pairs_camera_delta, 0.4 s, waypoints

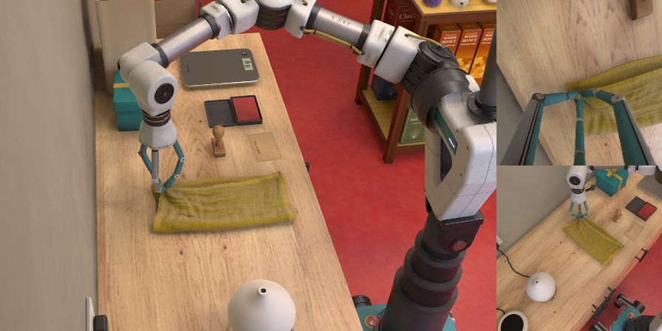R -203 46 1545, -4 72 69, 80 44 -41, 4, tips 0 -7 199, 7 6 200, -8 6 199. Camera 1135, 4 -73 -69

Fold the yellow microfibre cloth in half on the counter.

position x=-3 y=-8 z=-4 rotation rx=+0.1 ry=-0.5 rz=-0.3 grip=+18 thumb thumb_x=+0 thumb_y=+21 thumb_z=-9 index index_x=-25 index_y=-16 index_z=-13 middle middle_x=+23 middle_y=-15 middle_z=-12
